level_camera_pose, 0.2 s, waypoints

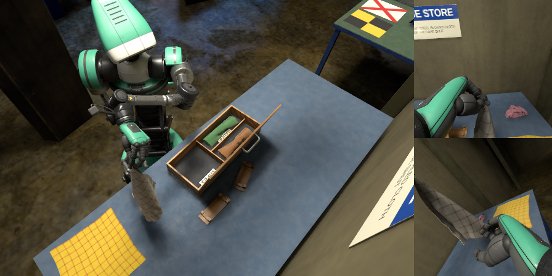R -267 1037 546, 75 20 -63, -64 0 -77, 35, tips 15 22 124, 21 72 125, 4 72 125, -13 73 122, -28 74 109. L -231 773 424, -10 75 -65, -82 30 49, 0, tips 13 -53 121, 22 -46 124, 6 -55 127, -13 -47 122, -27 -49 110. Base. Camera 2069, 2 82 57, 100 -2 0
R433759386575520437436500423035t500500500i500500500m500500500r500500500l500500500 L442693356490575435418530549000t500500500i500500500m500500500r500500500l500500500 B500500500

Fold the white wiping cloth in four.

R436759385573520434433500426035 L442694355492576435416530544000t507470480i496520489m499515492l500499500
